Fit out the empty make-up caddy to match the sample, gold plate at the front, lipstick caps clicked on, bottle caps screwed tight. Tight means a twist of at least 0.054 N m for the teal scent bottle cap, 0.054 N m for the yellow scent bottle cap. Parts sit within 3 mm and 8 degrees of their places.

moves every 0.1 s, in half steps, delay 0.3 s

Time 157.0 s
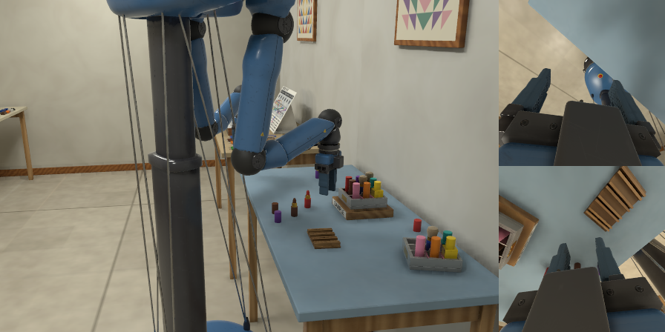C516 R559630607501600499442500419043e497588559 L492624742500600500561500421094e457589674

R408538585503486501500
R412562580501488502500
R419578575502490504500
R438570556502492504500
R461550534501494502500
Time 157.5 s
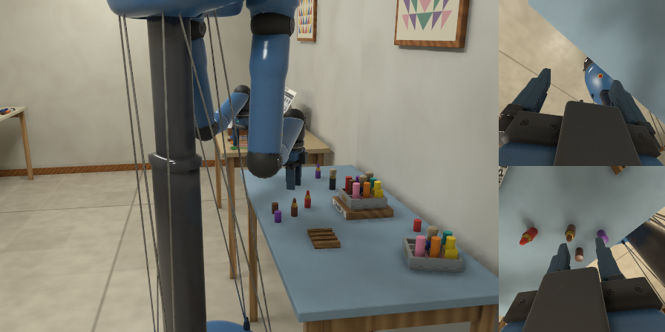C516 R536632627501600499452500412043e509589555 L492624742500600500561500421094e457589674

R482526518
hold
R498500501503500501500
hold
R500502500
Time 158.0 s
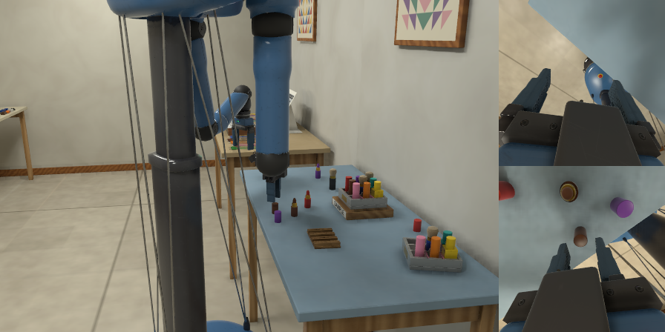C516 R520649642501600499459499409043e514590563 L492624742500600500561500421094e457589674

R501512502
R503522501
R500530500
R500532500500500500472
R500524500
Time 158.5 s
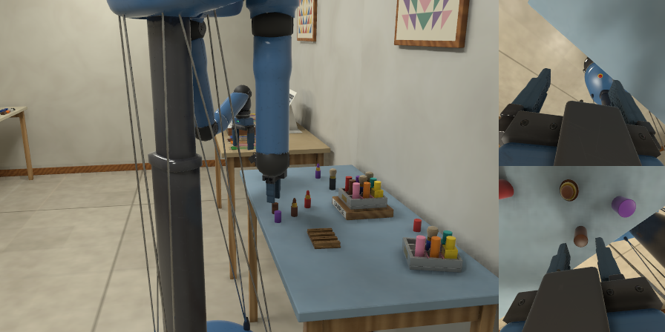C516 R520650642500600500459500409043e514590563 L492624742500600500561500421094e457589674

R500512500
R500504500
hold
hold
hold
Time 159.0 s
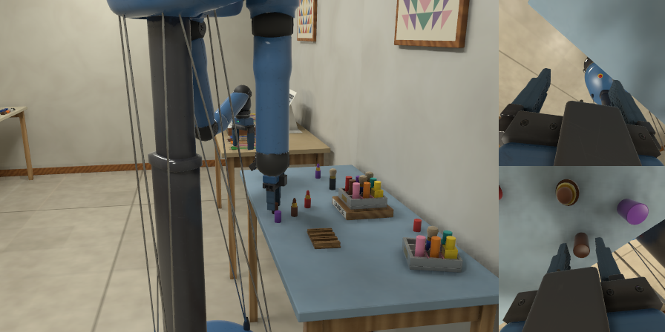C516 R520657643500600500459500409036e514590563 L492624742500600500561500421094e457589674

hold
R500476500
R502448499
R509424496
R523414489
R550434476
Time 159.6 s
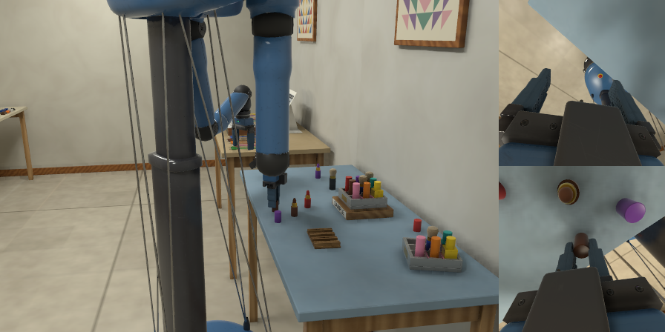C516 R520653643500600500459500409023e514590563 L492624742500600500561500421094e457589674

R573464467
R567490470
R548504479
R526508490
hold
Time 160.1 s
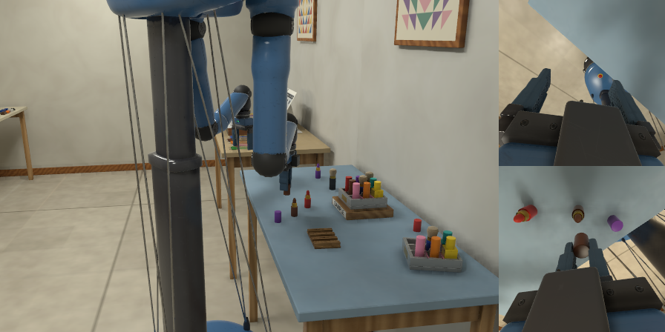C516 R532637637499600500459500409023e512590561 L492624742500600500561500421094e457589674

hold
hold
R499506498
R499514498
R500524500
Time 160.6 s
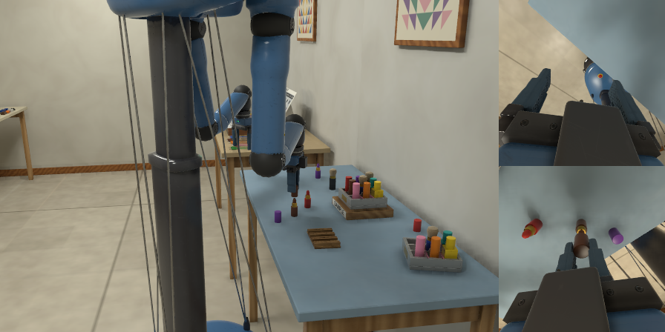C516 R536638635500600500459500409023e510590560 L492624742500600500561500421094e457589674

R501530502
R500532500
R499530498
R499526498
R498520496
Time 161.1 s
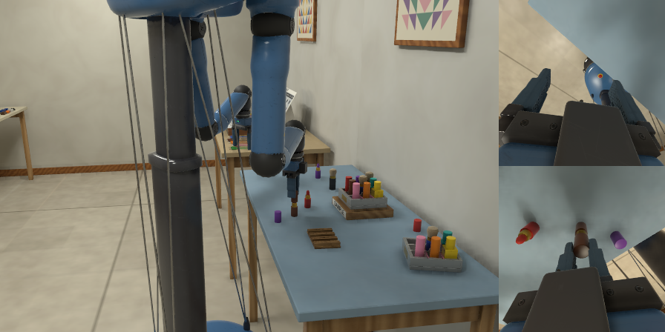C516 R536644635500600500459500409023e510590560 L492624742500600500561500421094e457589674

hold
hold
hold
R499488498
R500462496
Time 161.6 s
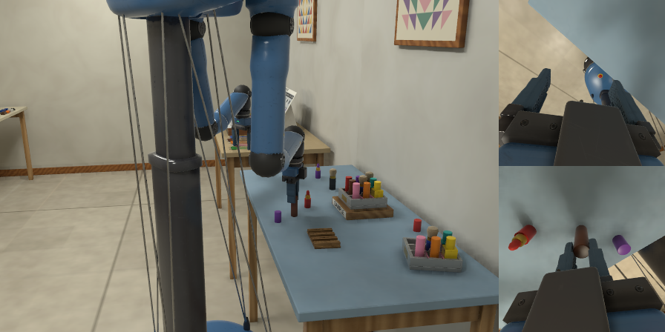C516 R536648635501600500459501409023e510589559 L492624742500600500561500421094e457589674

R507430492
R515416481500502500500
R537436458500506500500
R561468433500508500500
R577488416498510501500
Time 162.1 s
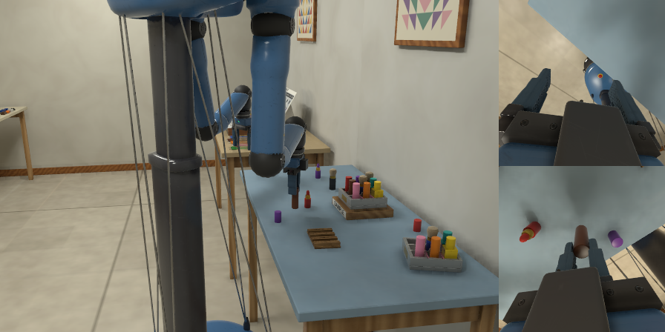C516 R537638634500600500459500409023e510589559 L492624742500600500561500421094e457589674

R584496408497512499500
R589500404499514498500
R589500404498514496500
R589500404496512497500
R589500404497512499500
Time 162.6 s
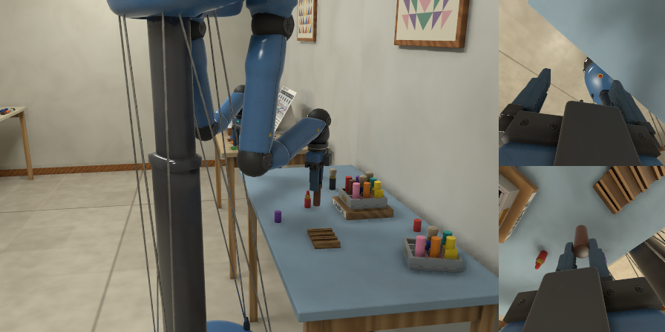C516 R556631614499600501451500413023e501588558 L492624742500600500561500421094e457589674

R589500404497512499500
R589500404497512499500
R588500402497514499500
R588500402497514499500
R589500404497512499500
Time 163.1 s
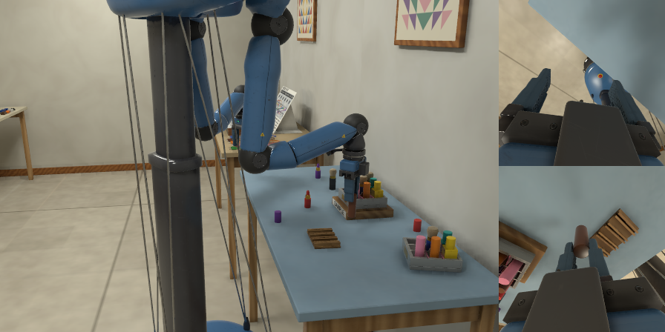C516 R579631588499600501441500420023e502590569 L492624742500600500561500421094e457589674

R589498404497512499500
R585498405499512498500
R578502413499512498500
R558512436497508499500
R538520459497504499500
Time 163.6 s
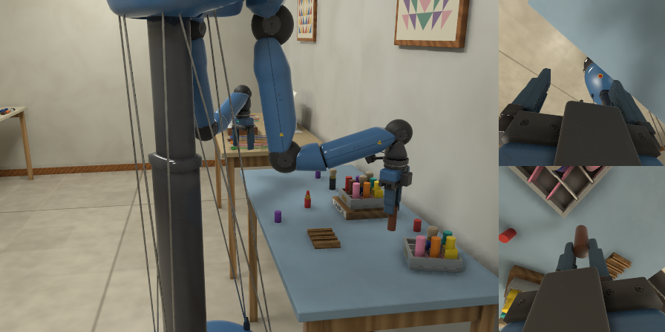C516 R603631562499600501431500427023e524590572 L492624742500600500561500421094e457589674

R517516481
R505504493499502498500
hold
hold
hold
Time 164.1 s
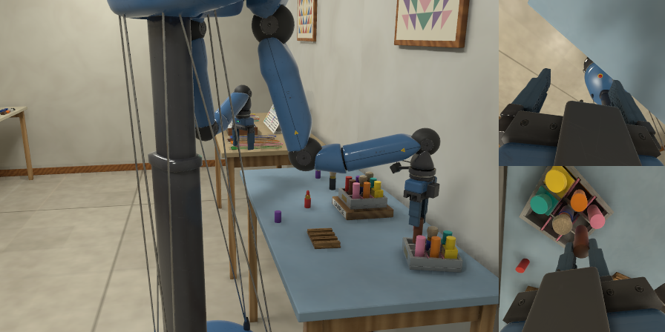C516 R614635549500600500428500431023e538587567 L492624742500600500561500421094e457589674

R502514499
R503528501
R501540502
R500544500500500500515
R498532501500500500506
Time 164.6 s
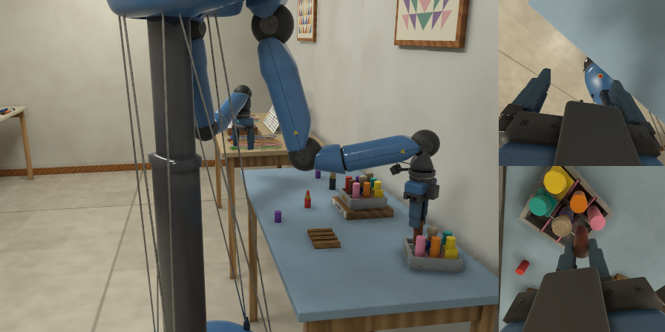C516 R614636549500600500427500431023e537587567 L492624742500600500561500421094e457589674

R500516500
hold
hold
hold
hold
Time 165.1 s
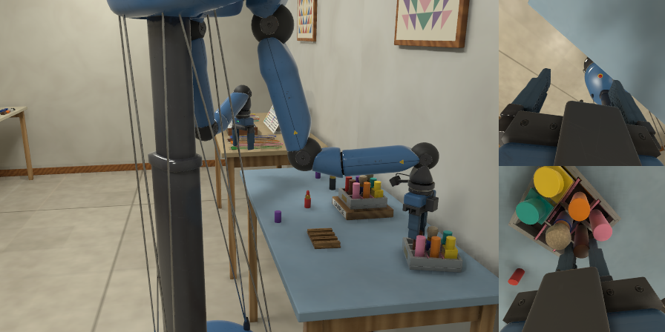C516 R615644549500600500427500431027e537588567 L492624742500600500561500421094e457589674

hold
hold
R487480511500498500500
R477462527500496500500
R481466558500492500500
R494478588500488500500
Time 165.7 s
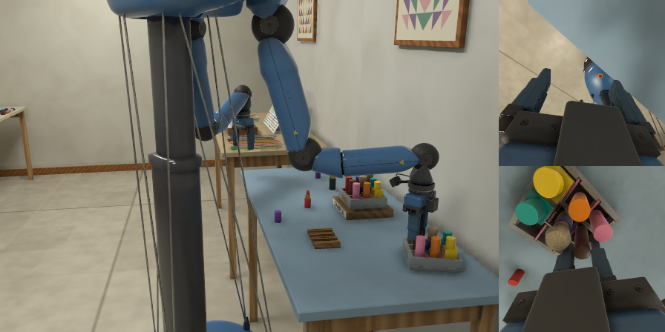C516 R615645549500600500427500431029e537588567 L492624742500600500561500421094e457589674

R519490604500484500500
R543498608500484500500
R559500605502484499500
R567506601502484499500
R569526593501486502500
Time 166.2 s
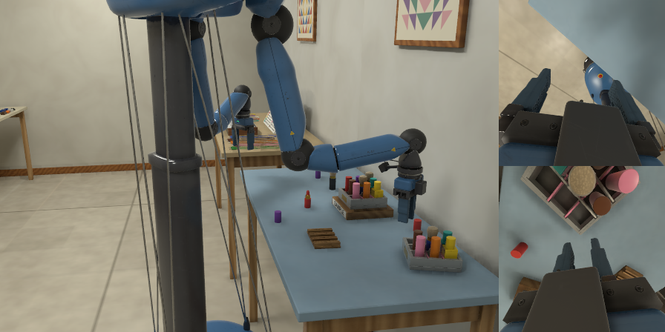C516 R613638567500600500434500425029e534588572 L492624742500600500561500421094e457589674

R567544583502486499513
R549546561502490499500
R531540536502494499500
R516522515
R504506505
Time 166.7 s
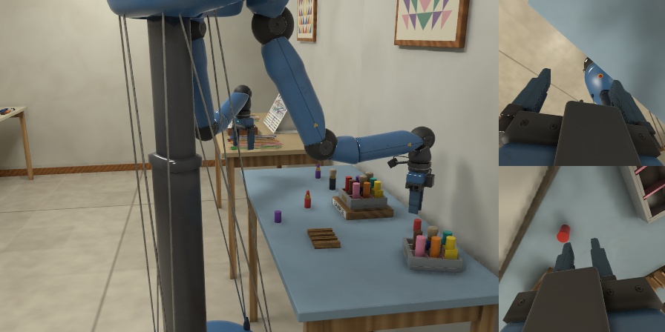C516 R630643593500600500445499416029e552582579 L492624742500600500561500421094e457589674

hold
hold
hold
hold
hold
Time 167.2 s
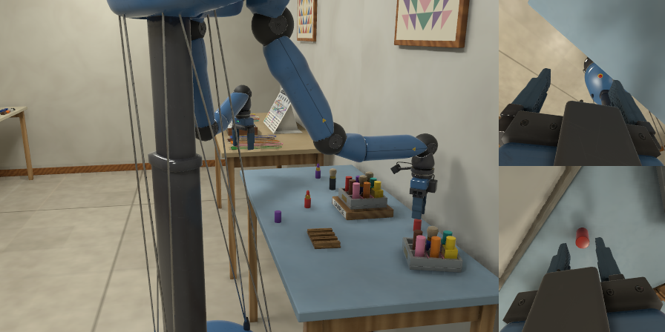C516 R634649599500600500447500415042e557580582 L492624742500600500561500421094e457589674

R501512497
R499524498
R499530498
R500532500500500500472
R500524500
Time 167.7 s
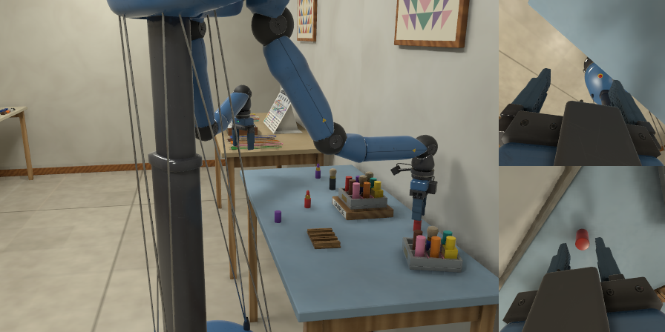C516 R634650598500600500447500415042e557580582 L492624742500600500561500421094e457589674

R500512500
R500504500
hold
hold
hold
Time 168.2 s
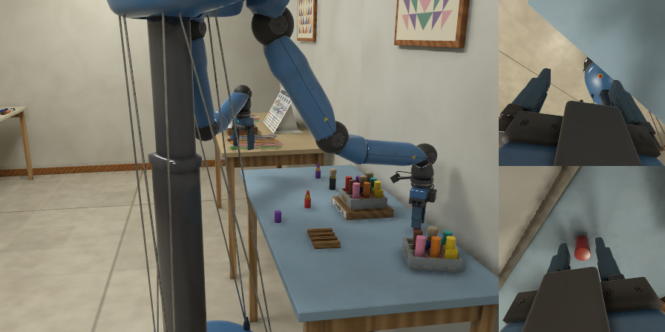C516 R634657598500600500447500415042e559579582 L492624742500600500561500421094e457589674

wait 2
R495476498
R487450500
R462430500500498500500
R437418504
R407424510498496501500
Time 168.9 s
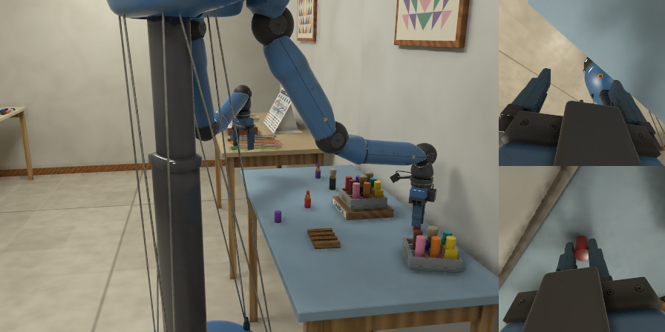C516 R634655598500600500447500415023e557579582 L492624742500600500561500421094e457589674

R384440516
R374466525501496502500
R376488533501494502500
R380500542
R384502554501496502500
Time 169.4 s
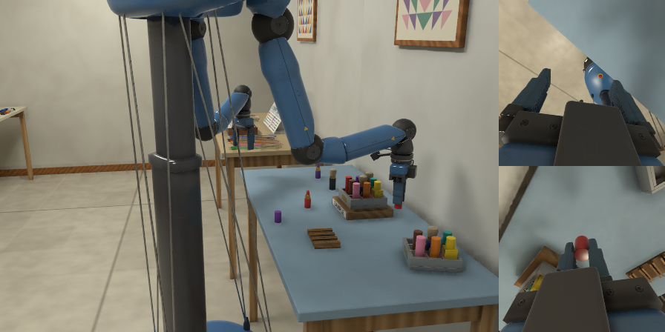C516 R614636600501600500449500414023e537587579 L492624742500600500561500421094e457589674

R390500567501496502500
R397500577501496502500
R404500586501494502500
R412500594
R422502600501496502500
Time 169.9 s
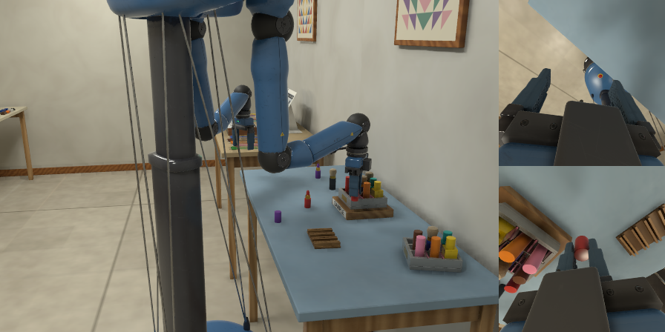C516 R582634614501600500453500412023e515591573 L492624742500600500561500421094e457589674

R430502607501496502500
R440500605501496502500
R451502597501496502500
R468512571
R483522539503498501500
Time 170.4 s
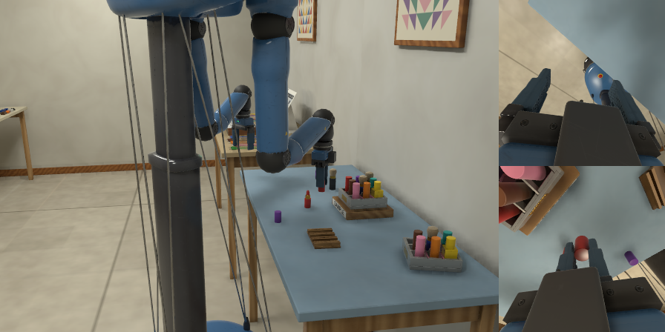C516 R562634636501600499457500410023e516590574 L492624742500600500561500421094e457589674

R493520517
hold
hold
hold
R500506500
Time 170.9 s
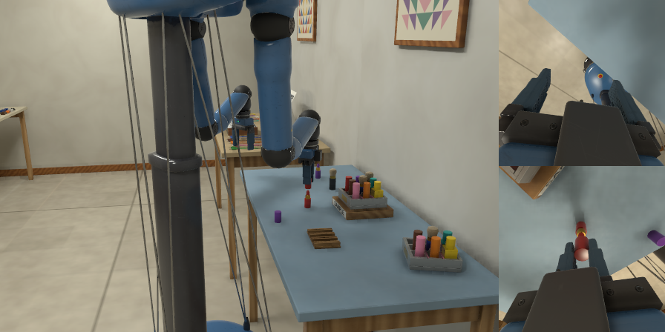C516 R552638655500600500459500409023e519590583 L492624742500600500561500421094e457589674

R500514500
R500524500
R500530500
R499532498
R499530498
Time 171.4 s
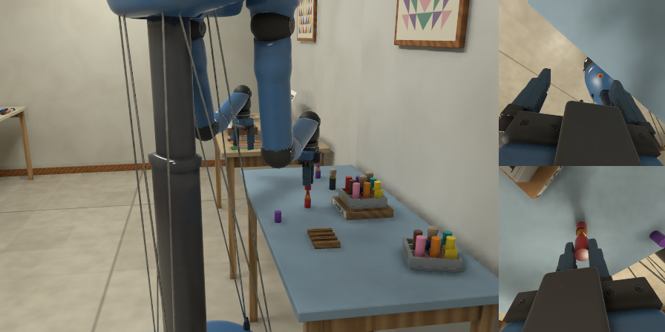C516 R552640655500600500459500409023e519590583 L492624742500600500561500421094e457589674

R499526498
R498520496
R498514496
hold
hold
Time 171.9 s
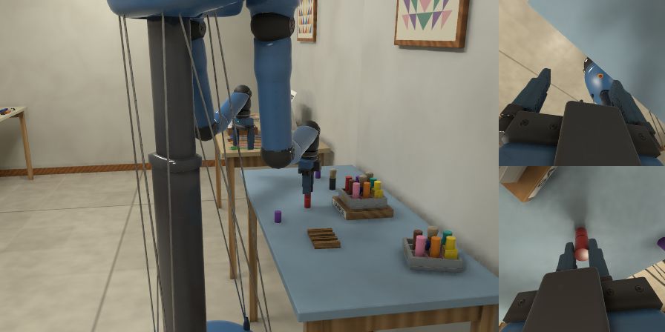C516 R552648655500600500459500409023e519590582 L492624742500600500561500421094e457589674

hold
R498492496
R500468496
R505436496500498500500
R509420487498494501500
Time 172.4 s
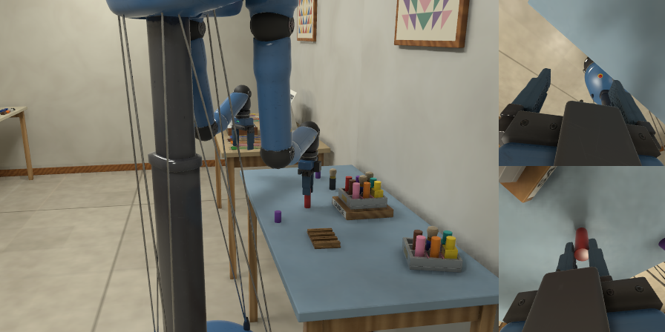C516 R552648655501600501459501409023e519590582 L492624742500600500561500421094e457589674

R522434463498486501500
R540458441500478500500
R554482418500470500500
R563494405500464500500
R567500401497462499500
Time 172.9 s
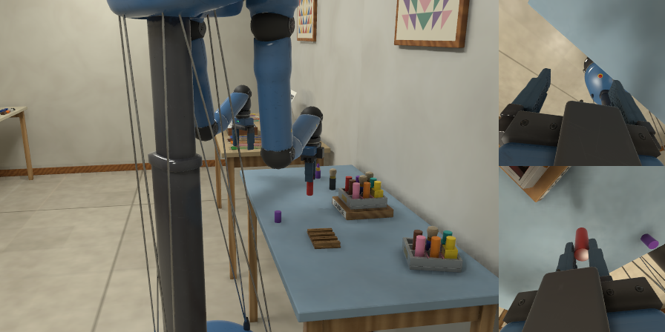C516 R554633651500600500464500407023e519590581 L492624742500600500561500421094e457589674

R567500401497462499500
R567500401499462498500
R567500401499460498500
R567500401497460499500
R567500401497462499500
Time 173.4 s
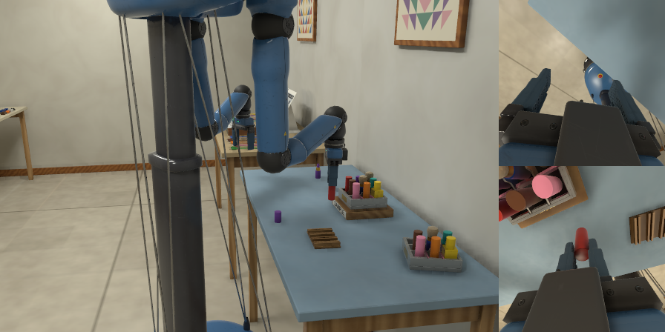C516 R571631626499600501496501400023e515591573 L492624742500600500561500421094e457589674

R567500401499462498500
R567500399499462498500
R568500398496462497500
R569500400496462497500
R567498401497460499500
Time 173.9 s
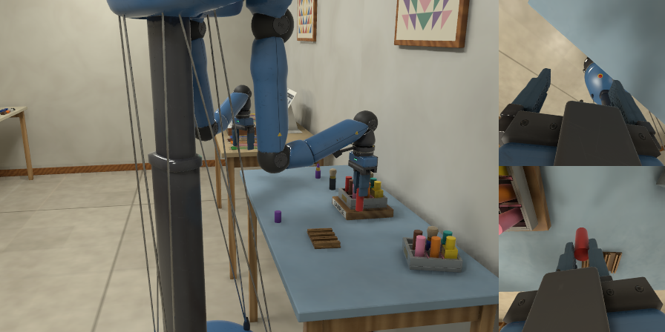C516 R589631600499600501532501405023e516591573 L492624742500600500561500421094e457589674

R567498401499460498500
R563500405499464498500
R557504415497468499500
R543514437497476499500
R527520460499484498500
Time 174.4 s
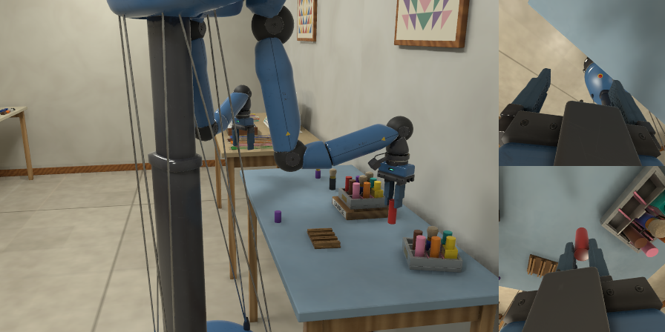C516 R607631573500600501564501423023e529589573 L492624742500600500561500421094e457589674

R513514480
hold
hold
hold
R500502500
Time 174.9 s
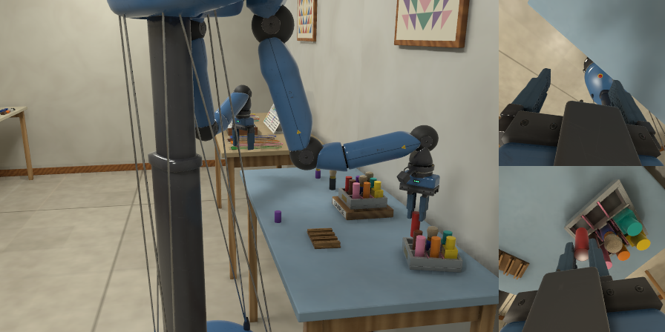C516 R617634558500600500577500437023e539587569 L492624742500600500561500421094e457589674

R500514500
R498526501
R497538499
R500544500500500500514
R500534500500500500506
